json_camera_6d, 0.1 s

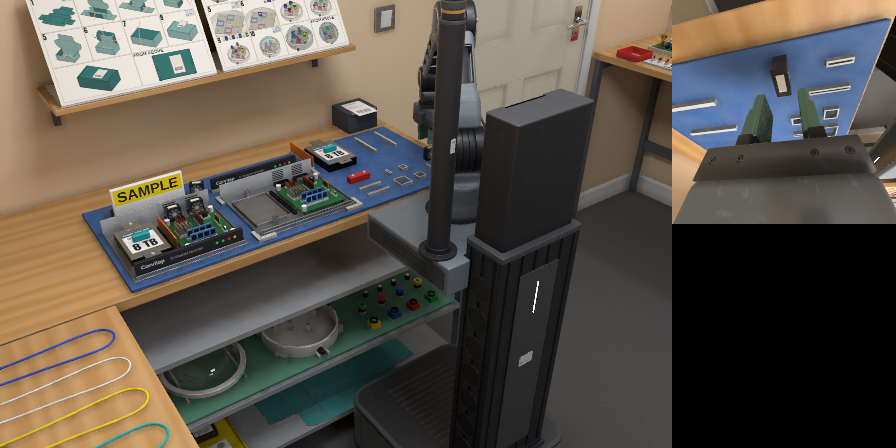R 284 -267 2076, 3 85 52, 54 42 -73, 34. Base. Camera 1810, -2 -85 -52
{"arm": {"position": [0.284, -0.267, 2.076], "rotation": [0.839, -0.300, 0.453, 0.543, 0.424, -0.725], "gripper": 0.034}, "base": [0.000, 0.000, 0.000]}

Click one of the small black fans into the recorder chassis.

{"arm": {"position": [0.287, -0.263, 2.081], "rotation": [0.839, -0.300, 0.454, 0.543, 0.424, -0.725], "gripper": 0.034}, "base": [0.000, 0.000, 0.000]}
